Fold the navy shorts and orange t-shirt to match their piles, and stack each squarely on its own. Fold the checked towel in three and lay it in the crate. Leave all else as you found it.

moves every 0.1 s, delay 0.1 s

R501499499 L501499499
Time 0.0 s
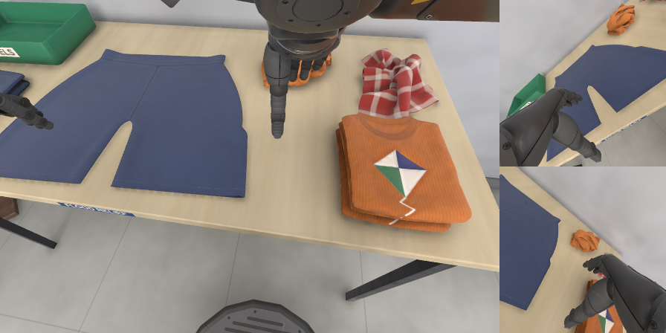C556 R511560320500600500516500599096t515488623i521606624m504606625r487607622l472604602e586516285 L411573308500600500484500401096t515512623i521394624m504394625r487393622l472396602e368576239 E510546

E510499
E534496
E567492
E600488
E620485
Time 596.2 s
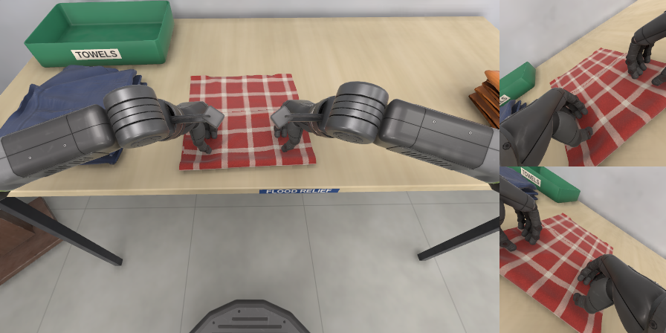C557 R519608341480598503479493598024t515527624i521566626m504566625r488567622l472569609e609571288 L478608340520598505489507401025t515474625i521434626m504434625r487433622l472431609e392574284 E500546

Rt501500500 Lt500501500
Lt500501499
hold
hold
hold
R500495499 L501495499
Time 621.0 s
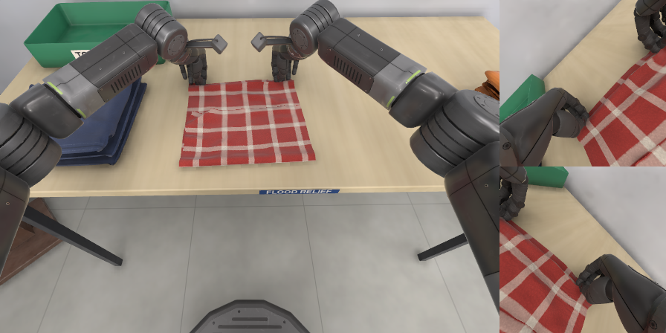C557 R520608395500600503477497597000t514552620i521555625m504555624r488552622l472554609e573564306 L467607391500600503489503401000t514449620i520444625m504446623r487448622l473446609e418567300 E500546

R501491498e501493501 L500492498i500517493e500494501
R501492498 L500493498t501507505i501505500m500501502r500505500l500505500
R500493498t501492505i500497501m500498502r500495500l500495500 L500493498m500502502r500501500l500501500
Rt501493505 Lt500507503i499506499m500503501r500499500
Ri499495500m500497501 Lt501495498i499508497m500502499r500498500l500498500
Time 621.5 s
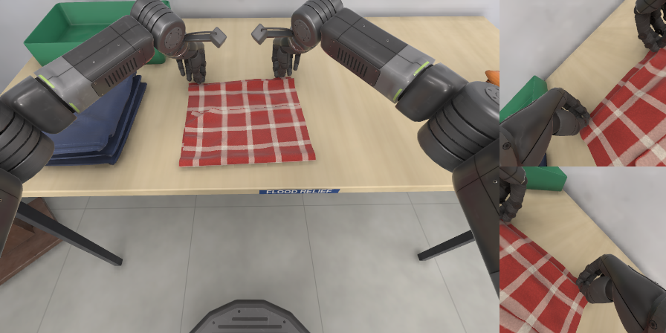C557 R521604394500600503477497597000t514549622i522556626m504555625r488550622l472551610e575561306 L467604390500600503489503401000t515455624i521445626m504447626r487451622l473449609e417565301 E500546

Rt501500501i499494499m500498499r500502500l500502500 Lt501497499i499505498
Rt502510496i499490497m500495498l500504500 Lm500500499
Rt502509496m500496498
Rt501501499i499495498m500498499
Rt501499500r500501500 Lt501498499i500504499
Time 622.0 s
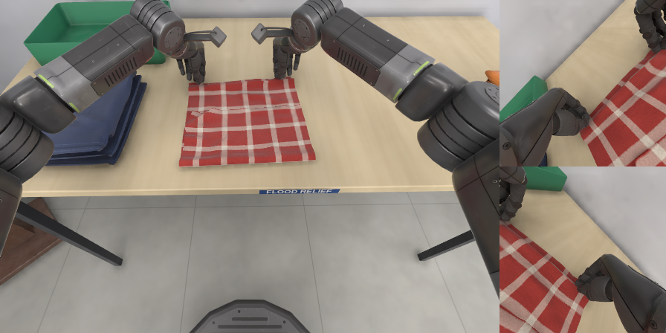C557 R521604394500600503477497597000t514547624i522553626m504553626r488550622l472553609e575561306 L467604390500600503489503401000t515455624i521446626m504448625r487449622l472447609e417564301 E500546

Rt501500499
Ri500496499m500498499
Rt501502499 L500498499
Lt500500499i500503499m500499500r500499500l500499500
L500497498t500502500i500502499m500500501r500498500l500498500
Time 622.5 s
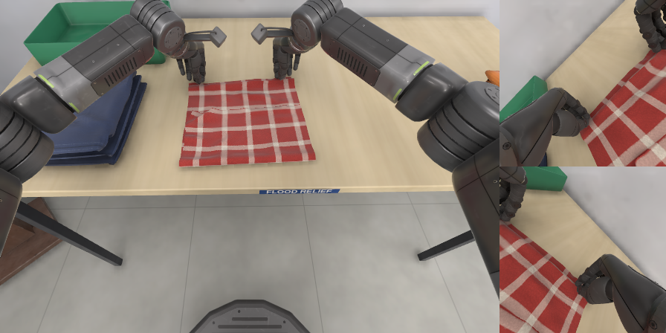C557 R521604394500600503477497597000t514544623i522553626m504552625r488551622l472553610e575561306 L467604390500600503489503401000t515455624i521446626m504448625r487449622l472447609e417564301 E500546

L501497497t500510500i500495499m500494500r500493500l499493500
R500498499 Lt500508501i500495500m500498500r500497500l500495500
L500498498t500509501i500494500m500494500r500493500l500494500
L499498498t500504500i500497500m500498500r500497500
Ri500497499 L500498497t500507500i500495500m500493500r500492500l500493500
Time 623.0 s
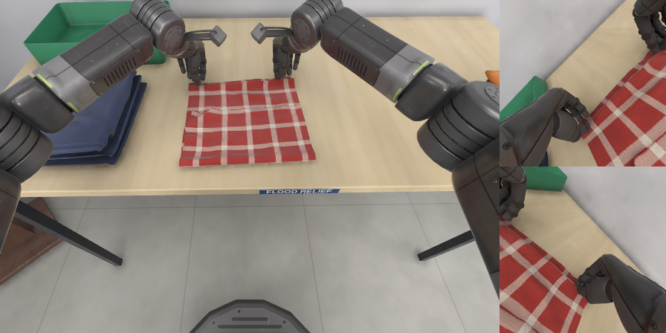C557 R521604394500600503477497597000t514544624i522552626m504552625r488551622l472553610e574561306 L467603390500600503489503401008t514465624i521441626m504443625r487443622l472440609e416564301 E500546

Rt501502499 Lt501502500i500498500m500497500r500497500l500497500
L500500498t501505500i500495500m500494500r500494500l500494500
L500501498t501502500i500498500m500498500r500498500l500498500
L500502498t500506500i500494500m500494500r500493500l500494500
L500503498t500507500i500494500m500493500r500493500l500493500
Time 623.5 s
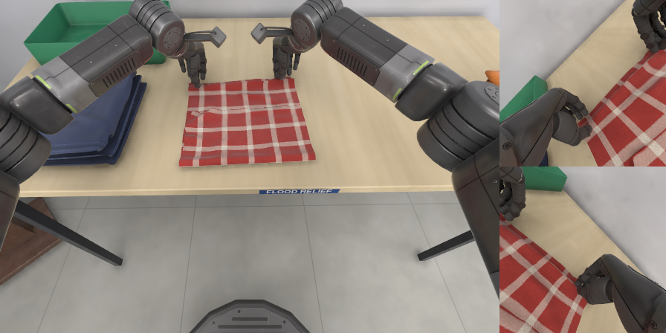C557 R521604394500600503477497597000t514544623i522552626m504552625r488551622l472553610e574561306 L467604389500600503489503401019t515470624i521436626m504436625r487436622l472434609e416564300 E500546

L500505498
L500507499
Ri499498499 L500507499
L500507499
L501505499
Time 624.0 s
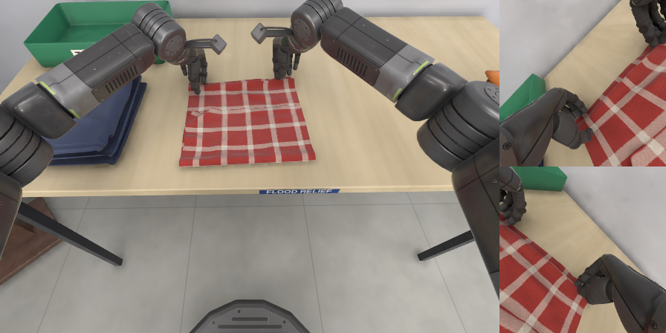C557 R521604394500600503477497597000t514544623i522552626m504552625r488551622l472553610e574561306 L467607389500600503489503401032t515477624i521430626m504430625r487429622l472427609e416566300 E500546

L500504499
L500502499
L500502499
hold
Lt500500501
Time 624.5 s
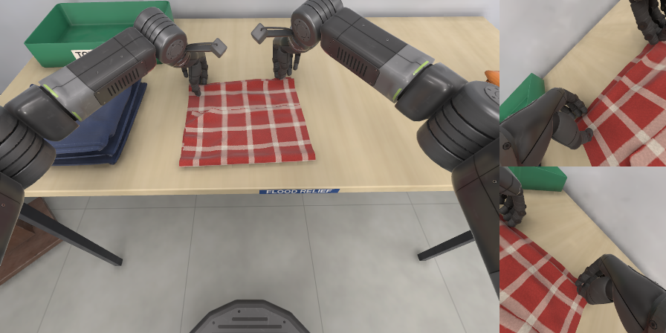C557 R521604394500600503477497597000t514544623i522553626m504552625r488551622l472553610e574561306 L467609389500600503489503401032t515477624i521430626m504430625r487429622l472427609e416567300 E500546

Li500502500m500501500r500502500l500501500
Lt501498500r500505500l500505500
Lt501491498i499506499m500503499r500507500l500507500
Lt502485497i499508498m500504499r500506500l501506500
L500502498t501487497
Lt501487496i500507498m500504499r500502500l500502500
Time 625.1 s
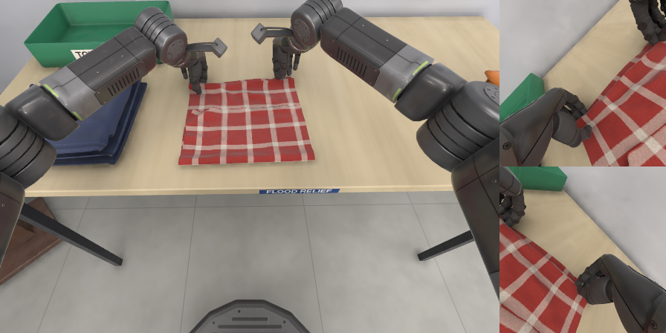C557 R521604394500600503477497597000t514544623i522553626m504552625r488551622l472553610e574561306 L467609389500600503489503401018t516468623i521437624m504433624r487436622l472434609e416567300 E500546

Lt500493498m500504500r500502500l500503500
Ri500498499 Lt500498500i500502500m500502500r500502500
Lt500504502i500499501r500502500
Lt500503502i500500501m500501501r500503500l500502500
Rt500501499 Lt500503502l500502500
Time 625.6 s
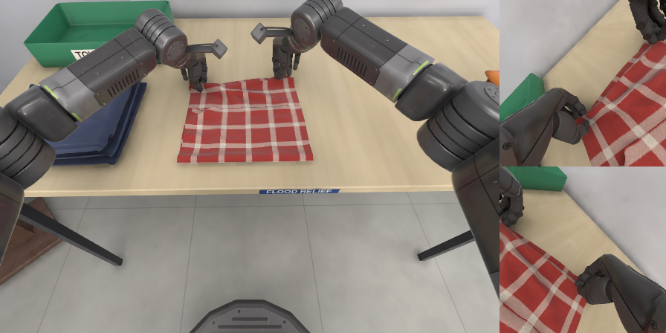C557 R521604394500600503477497597000t514544623i522553626m504552625r488551622l472553610e574561306 L467609389500600504489504401008t516462622i521441624m504437624r487439622l472437609e416567300 E500546

L500500498t500498500i500501500m500502500r500502500l500502500
Lt500495499i500503500m500503500r500502500l500503500
L500500498t501491497i500505499m500504499r500502500
L500500498t501491497i500506499r500502500l500502500
Lt501488496i500508498m500505499r500502500l500502500
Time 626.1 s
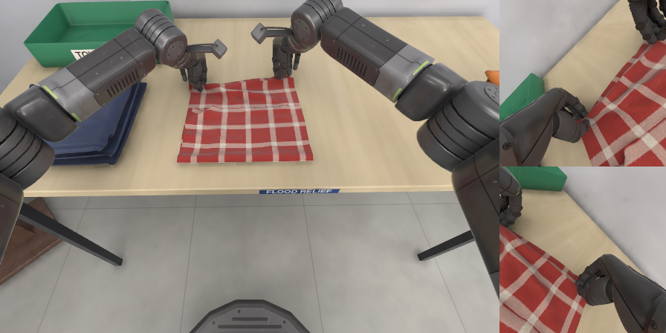C557 R521604394500600503477497597000t514544623i522553626m504552625r488551622l472553610e574561306 L467609389500600504489504401002t516458621i521444624m504440624r487443622l472441609e416567300 E500546

L500500498t501489496r500502500l500502500
Lt502483492i499511495m500506498r500502500l500502500
Rt501502500 Li499512495m501506498r500503500l500502500
L500501498t502483492l500502500
Lt502480491i500514495m501506498
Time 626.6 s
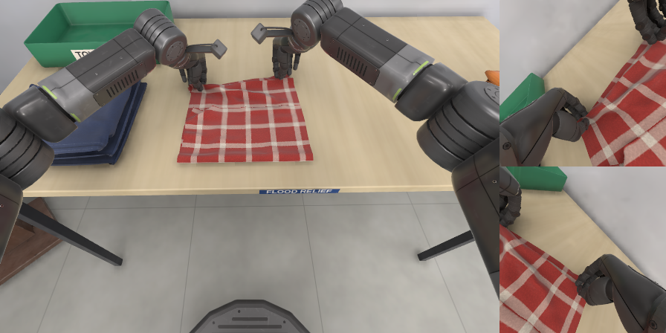C557 R521604394500600503477497597000t514544623i522553626m504552625r488551622l472553610e574561306 L467609388500600504489504401000t516457621i520444624m504443624r487446622l472444609e415567300 E500546

Ri500497499 Lt502480490i499515494m500506498
L501501498t502479490r500501500l500501500
L501501498i499516494m500507498l500502500
Li500516494r500501500
Lt503479490i500517494r500501500
Lt503478489m500507497r500502500l501501500
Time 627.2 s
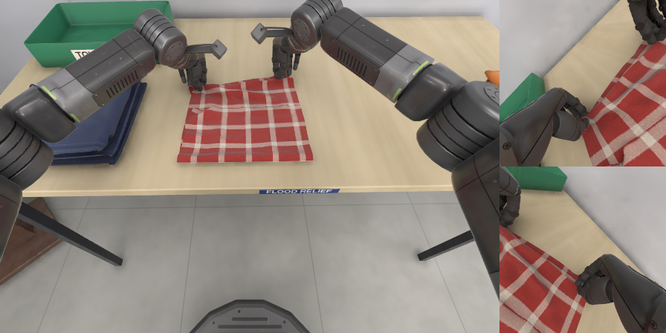C557 R521604394500600503477497597000t514544623i523553626m504552625r488551622l472553610e574561306 L467609388500600504489504401000t516456621i522444625m504445624r487448622l472446609e415567300 E500546

hold
Lt503477489i497516493l500501500
Lr500501500l500501500
Lm501507497
R500498498 L500500498i498517493m501508497l500501500
R500496498 L500497498
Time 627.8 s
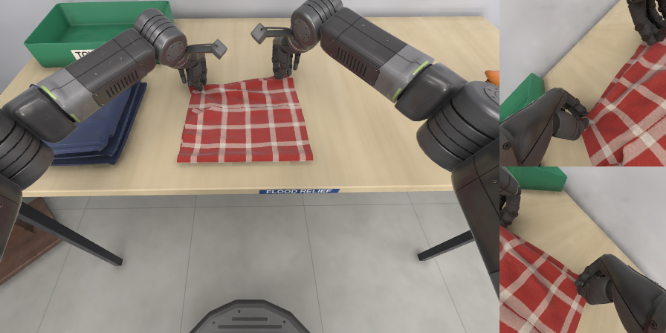C557 R521604394500600503477497597000t514544623i523553626m504552625r488551622l472553610e574561306 L467609388500600504489504401000t515456622i521445625m504445625r487450622l472448609e415567300 E500546

R501493497 L500494498r500501500
R500491495 L500489497t505476488i502518492l500501500
R500490493i499497499 L501487496
R500490493 L501486495
R501491493 L501487495m500508496
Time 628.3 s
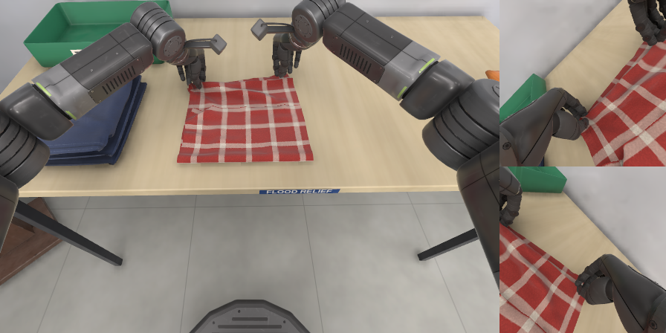C557 R520601393500600503477497597000t514544623i522553626m504552625r488551622l472553610e576560306 L467605387500600503489503401000t515456622i522445625m504446625r487451622l472449609e414566299 E500546

R501492493 L501488495i496517493
R500493492 L500489494
R500493492 L500489493r500501500
R500493492 L500490493m501508496
R501494492 L501491493i497517492l500501500
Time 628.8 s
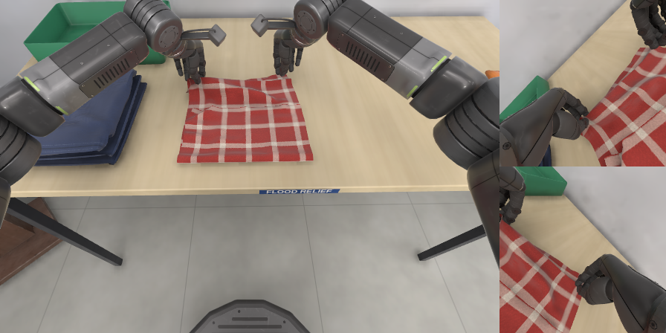C557 R521598389500600503477497597000t514544623i522553626m504552625r488551622l472553610e579559305 L467600384500600504489504401000t515455622i523446626m504446625r487451622l472449609e413564299 E500546

R500496493 L501493494
R500497495 L501494495t503476488
Li493515493
Li492514494
hold
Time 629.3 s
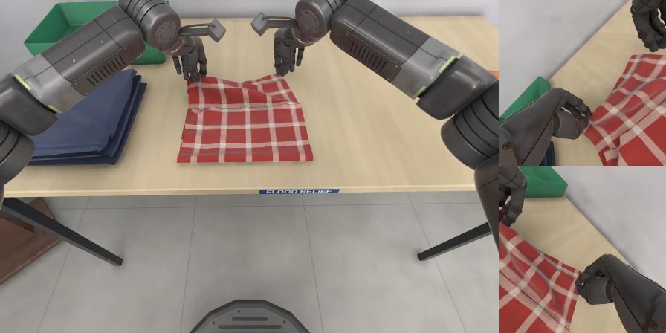C557 R521596387500600503477497597000t514544623i522553626m504552625r488551622l472553610e581559305 L467597382500600503489503401000t516454622i528448625m504446625r487452622l472450609e411563299 E500546

hold
Li493515493
Rt500502499
Ri500498499 Li494516493
Li497517492
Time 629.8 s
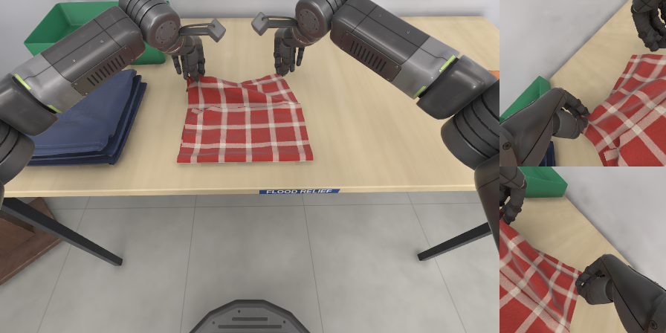C557 R521596387500600503477497597000t514544623i522553626m504552625r488551622l472553610e581559305 L467597382500600503489503401000t514454622i523447626m504446625r487452622l472450609e411563299 E500546

hold
hold
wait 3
R500499500
R500500501500499500500t500499500i499499500m500501500r500501500l500502500
R499501502500498500500t500492501i500505500m500506500r500507500l501505500
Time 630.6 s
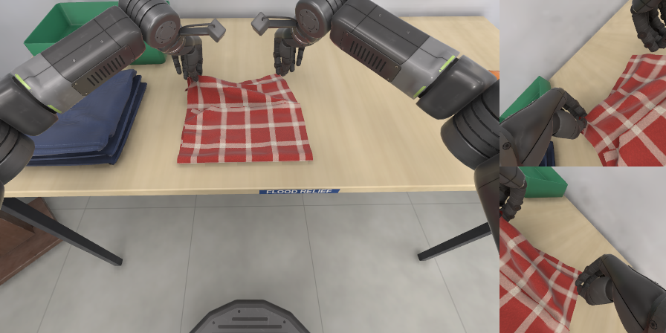C557 R521596387500600503477497597000t514544623i523553626m504552625r488551622l472553610e581559305 L467597382500600503489503401000t512454621i518446626m503446625r487452622l472450609e411563299 E500546

R498501502i500504500m500504500r500505500l500505500
R498501501500499500500t500488501i500511501m500509500r500507499l500508500
R499501501500498500500t501495500i499504500m500503500r500503500l500504500
R499501502t501492500i499507500m500507500r500508500l501506500
R499501502500499500500t501497500i499501499m500502500r500504500l500504500
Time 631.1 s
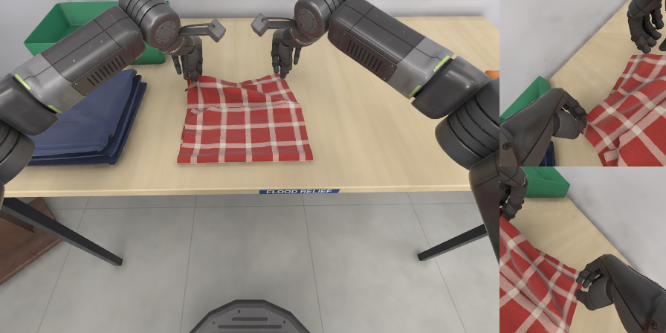C557 R520597388500600503474497596012t514534624i522561626m504560625r488558621l472561610e579559305 L467597382500600503489503401000t512454621i518446626m503446625r487452622l472450609e411563299 E500546

R499501502500499500500t500493501i500507500m500508501r500509500l500507500
R499501502500498500500t500498501i500502500m500503501r500503500l500504500
R499501502t500493500i500507500m500508500r500508500l500508500
R499501501500499500500t500499500i500501500m500502500r500501500l500502500
R499501501500499500500t500494500i500506500m500507500r500506500l500507500
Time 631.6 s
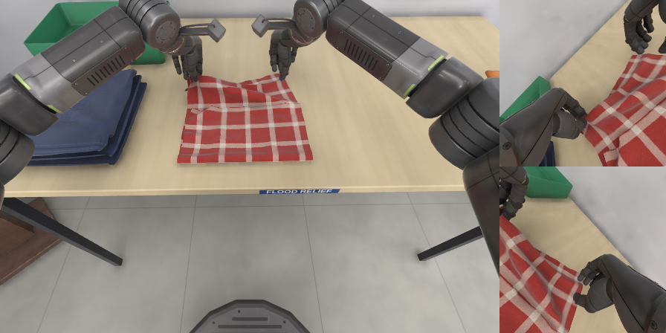C557 R519599390500600503471497596024t515527625i521566626m504566626r488567621l473568610e577560305 L467597382500600503489503401000t512454621i518446626m503446625r487452622l472450609e411563299 E500546

R499501502500498500500t500499500i500501500m500501500r500501500l500501500
R499501502t500493500i500507500m500506500r500507500l500507500
R499501502501499500500t500498500i500501500m500501500r500501500l500501500
R499501502500499500500t500493500i500506500m500506500r500506500l500506500
R500501502500498500500t501499500i500501500m500501500r500501500l500501499
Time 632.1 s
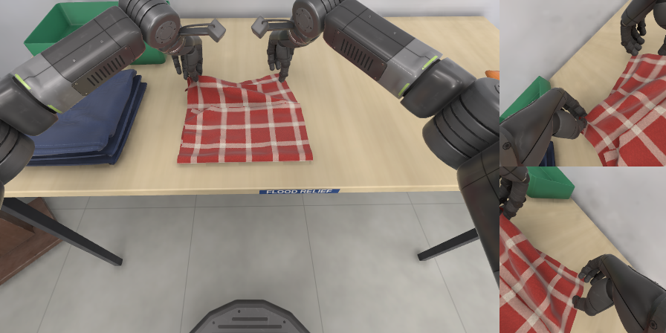C557 R518600392499600503469497595037t514521624i521573626m504573626r488574621l473576610e576560306 L467597382500600503489503401000t512454621i518446626m503446625r487452622l472450609e411563299 E500546

R499501502t501493500i500507500m500506500r500507500l500507499
R499502501500499500500t500491500i500509500m500509500r500509500l500507500
R499506501t500491500r500509500
R499510501
R499513501l500503500
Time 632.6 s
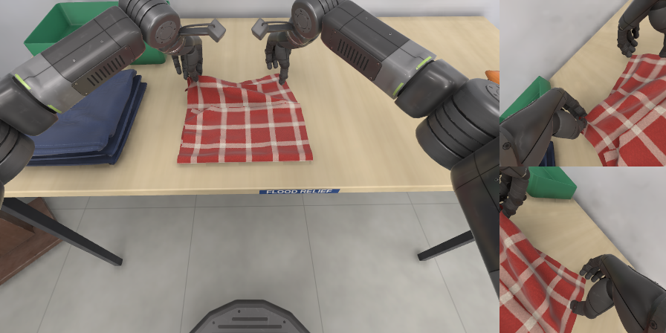C557 R518602393499600502467498594056t515512624i521582626m504582626r488583622l472584609e574561306 L467597382500600503489503401000t512454621i518446626m503446625r487452622l472450609e411563299 E500546

R499512501
R499509500
R500508499
R501507499
R501505499
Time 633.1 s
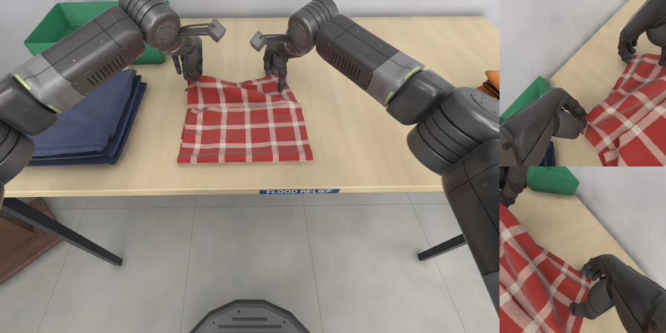C557 R517608394499600502467498594060t515509624i521584626m504584626r488585622l472587609e572564306 L467597382500600503489503401000t512454621i518446626m503446625r487452622l472450609e411563299 E500546

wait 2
L500499499
hold
Rt500502500i500498500m500498500r500498500l500498500
R501501498t500506500r500494500l500493500
Rt501512499i499495499m500497499
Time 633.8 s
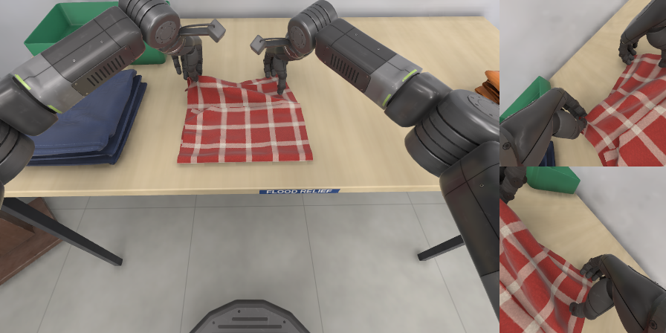C557 R517609394500600502467498594059t515509624i521583626m504583626r488584622l472586610e572565306 L467597382500600503489503401000t512454621i518446626m503446625r487452622l472450609e411563299 E500546

R501501498t501521498i499491499m500495499r500495500
R501502498t502529494i499485498m500491498r500496500l500497500
R501501498t502524495i500487498m500491499r500495500l500496500
R501500498t501513497i500491499m500492499r500492500l500493500
R501499497t499482504i501506501m500501501r500499500l500499500
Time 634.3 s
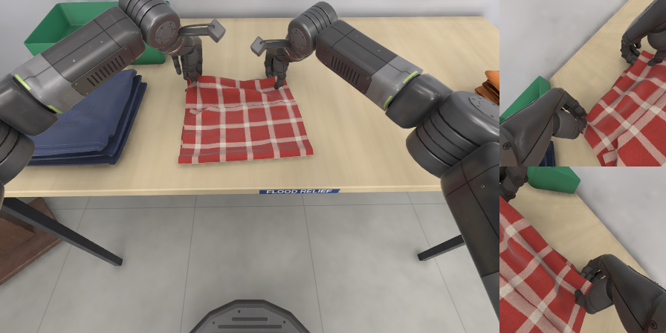C557 R518610394500600502467498594020t516537620i520569624m504575624r488577622l472578609e573565306 L467597382500600503489503401000t512454621i518446626m503446625r487452622l472450609e411563299 E500546

R501499497t498481505i501508502m500501502r500499500l500499500
R501499497i501509502
R501501497t499495502i500501501m500498501r500497500l500498500
Rt500500501m500499500r500495500l500495500
R502501497t501508499i499494499m500498499r500495500l500495500
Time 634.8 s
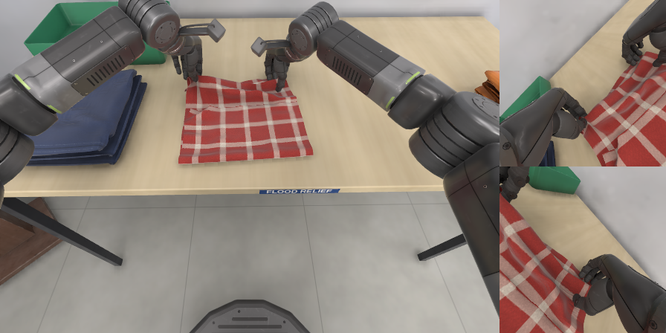C557 R518609393499600503467497594034t515525624i521574626m504573626r488572622l472575609e574565306 L467597382500600503489503401000t512454621i518446626m503446625r487452622l472450609e411563299 E500546

Rt502517496i499490498m500495498r500496500l500495500
Rt502525492i500486497m500492498r500497500
R501501498t502524491i500486496m500492498l500497500
R501500497t502516493i500489497m500493499r500497500l500497500
R501499497t501509497i500492498m500495499r500496500l500496500e501498500
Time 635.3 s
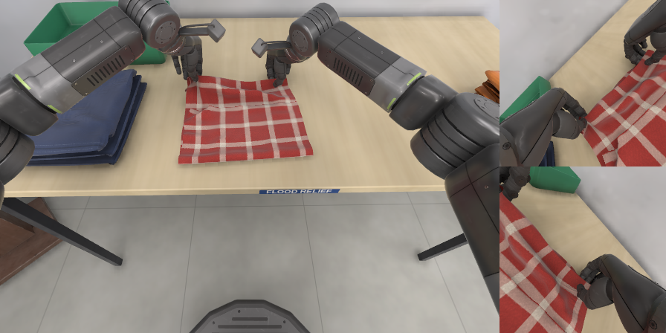C557 R518610392500600502467498594002t517547618i521561623m504566623r488567622l472569610e574565305 L467597382500600503489503401000t512454621i518446626m503446625r487452622l472450609e411563299 E500546

R501499497t501508497i500491498m500496500r500496500l500496500e501497500
Rt501510496i499489497m501496499r500496500l501496500
R500500498t501510495i499488496m501496499r500496500l501497500
R500500497t501512495i499487496m500495499l500497500
R501500497m500495499r500498500
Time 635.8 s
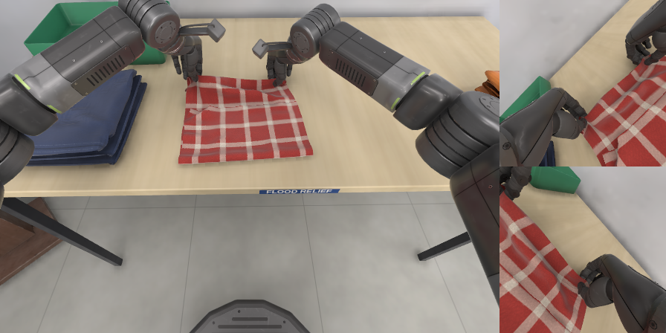C557 R518610392499600502467497594000t517548618i521562624m504561623r488561622l473563610e576565305 L467597382500600503489503401000t512454621i518446626m503446625r487452622l472450609e411563299 E500546

hold
R501501498t501513493i500485495m500494498r500498500l500498500
R501501497t501514493
hold
Rt501514493m501494498r500499500
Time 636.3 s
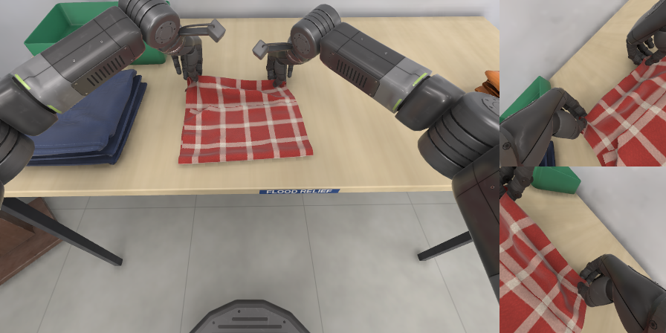C557 R518609391499600503467497594000t517549619i521561625m504560624r488558622l472560610e576565305 L467597382500600503489503401000t512454621i518446626m503446625r487452622l472450609e411563299 E500546

Ri499485495r500499500l500499500
hold
Rt501515493
Ri499484495m500493498r500499500
Ri499484494l500499500
Rt501516492r500499500
Ri498483494m501492497r500499500l500498500
R501501498r500499500
R501499498500500500500
R502496498t502517491r500499500 L500498498
R502492498500501500500i500482493m500493497 L500497497
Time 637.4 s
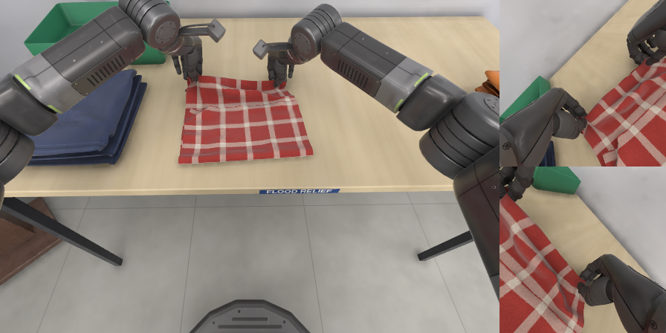C557 R519609391499600503467497594000t517548620i520561625m505558625r488555622l472557609e577565305 L467597382500600503489503401000t512454621i518446626m503446625r487452622l472450609e411563299 E500546

R501487497t502518491 L500497496
R500485495501501500500 L500497496501499500500
R501486495501502500500r500499500l500499500 L500497495
R501487494m500494497 Le499497500
R502487494500502500500 L500498496
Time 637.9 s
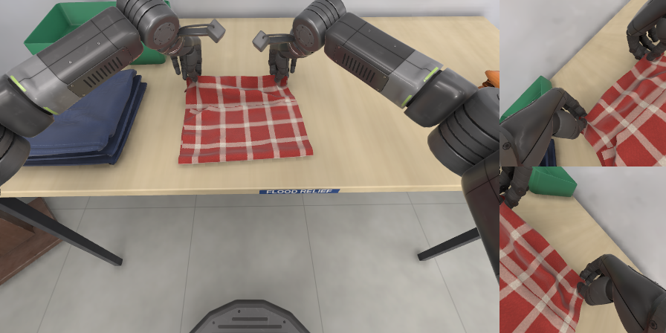C557 R519603389499600504469496595000t517549620i521561626m504557624r488554622l472556610e579563305 L467596381500600504490504401000t512454621i518446626m503446625r487452622l472450609e410563298 E500546

R501487493501502500500 L501497496
R501488492501502500500 L501497496501500500500
R501489491500502500500m501495498 L500497496
R502490491500502500500 L500498496
R501491491501502500500 L500498497
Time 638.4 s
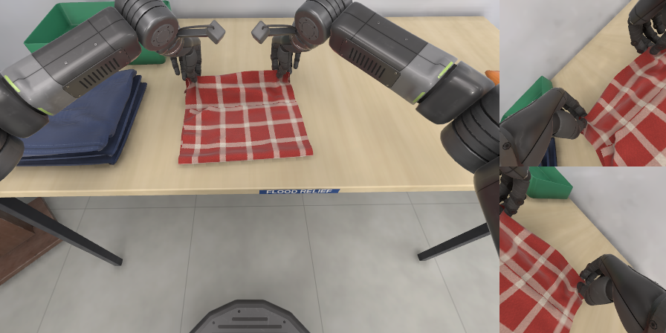C557 R520598386500600504473496596000t517549620i521561626m504556624r488554622l472556609e582560304 L467595379500600505490505401000t512454621i518446626m503446625r487452622l472450609e409562298 E500546

R501493492 L500498497
R501494493500501500500
R500495495 L500498498
R500497497
hold
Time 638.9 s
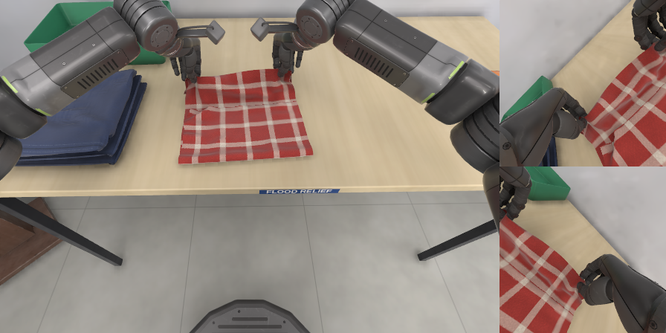C557 R520595383500600505475495597000t517549620i521561626m504556624r488554622l472556609e584559303 L467595378500600505490505401000t512454621i518446626m503446625r487452622l472450609e408562297 E500546

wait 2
R501497496 L501497496
R501495492500500501500 L501495493501499500500
R501493488 L501493489501499499500
R501494485501499502500 L502493485
R502494484e513498495 L501494484500500498500
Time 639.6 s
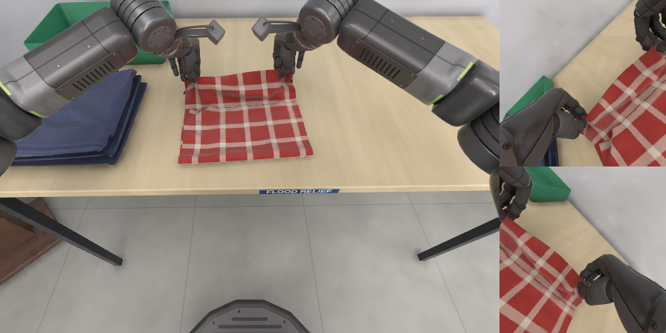C557 R520593379499600505475495597000t517549620i521561626m504556624r488554622l472556609e586559303 L468593375501600506491506401000t512454621i518446626m503446625r487452622l472450609e407562297 E500546

R503496484500499502500 L501495484501499498500
R502497484 L502497484
R502499483500500502500 L502499483501500499500
R502501483501500502500 L501501483
R502503483 L501503484501500498500
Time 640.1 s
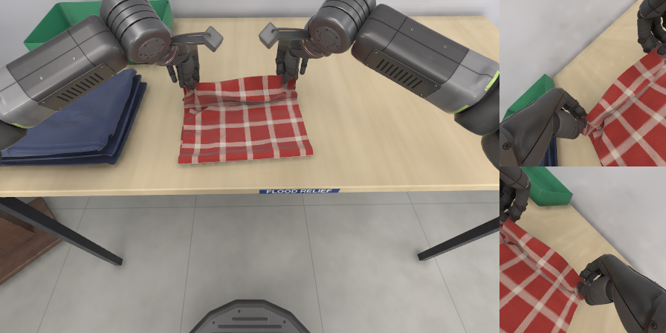C557 R521592371495600506474493596000t517549620i521561626m504556624r488554622l472556609e593559300 L468592367503600508492508401000t512454622i518446626m503446625r487452622l472450609e402563294 E500546

R501504483501499501500 L501504484501500498500
R501505484501499502500 L502505485501500498500e492502494
R501506485501500502500 L501506485501500499500
R502507485501500502500 L501507485501500499500
R502508485501500502500 L501508485502500498500
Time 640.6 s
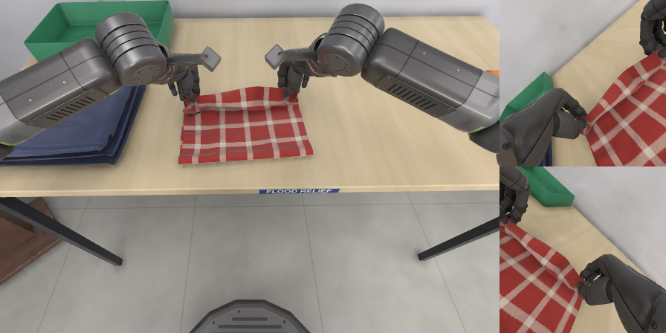C557 R522595363492599508474490596000t517549620i521561626m504556624r488554622l472556609e599563296 L469595360506599510492510401000t512454622i518446626m503446625r487452622l472450609e398565290 E500546

R502508485502500502500 L501508486502501498500
R501509486502500502500 L501509487502501498500
R501509487501499502500 L501509488
R501509488 L501509489501500499500
R502507490 L501507490
